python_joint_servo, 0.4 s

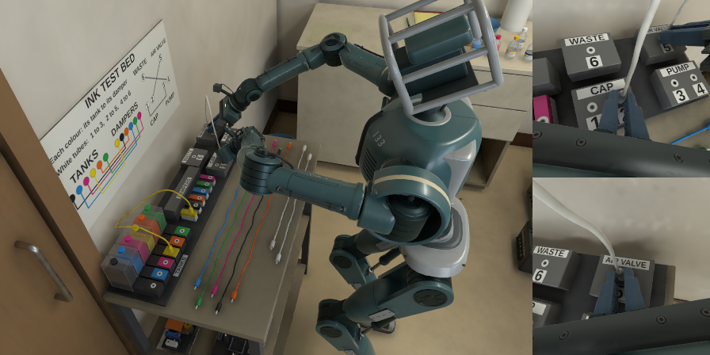R joints 91 40 -114 73 80 -23 22, 686 -233 58, 68 27 -69, 37 -93 1, 10. L joints 95 -1 -119 75 54 -39 76, 596 -111 58, 63 -33 -70, -47 -88 -1, 10. Torso joints 358. Base. Camera 142 836 986, 22 -67 -71, -96 -28 -3
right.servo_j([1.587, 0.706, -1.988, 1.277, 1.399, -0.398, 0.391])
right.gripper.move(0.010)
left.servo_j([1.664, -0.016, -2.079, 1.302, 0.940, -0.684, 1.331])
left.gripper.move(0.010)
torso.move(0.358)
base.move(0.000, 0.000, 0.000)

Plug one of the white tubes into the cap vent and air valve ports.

right.servo_j([1.592, 0.707, -1.983, 1.282, 1.416, -0.417, 0.379])
right.gripper.move(0.025)
left.servo_j([1.669, -0.016, -2.075, 1.304, 0.961, -0.691, 1.313])
left.gripper.move(0.025)
